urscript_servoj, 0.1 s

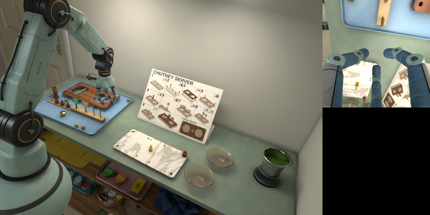R joints -4 22 110 -2 42 24, 453 31 169, 0 -1 -100, 95 -31 1, 33, tips 0 -24 147, 21 12 146, -21 13 146. Torso joints 308. Base. Camera -316 -653 831, 74 36 -56, 48 -88 7
servoj([-0.0754, 0.3862, 1.9241, -0.0307, 0.7373, 0.4173])
rq_move(197)
set_thumb([0.000, -0.024, 0.147])
set_index([0.021, 0.012, 0.146])
set_middle([-0.021, 0.013, 0.146])
set_torso([0.308])
set_base([0.000, 0.000, 0.0000])

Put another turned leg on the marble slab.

servoj([-0.1847, 0.4100, 1.9067, -0.0341, 0.7356, 0.4414])
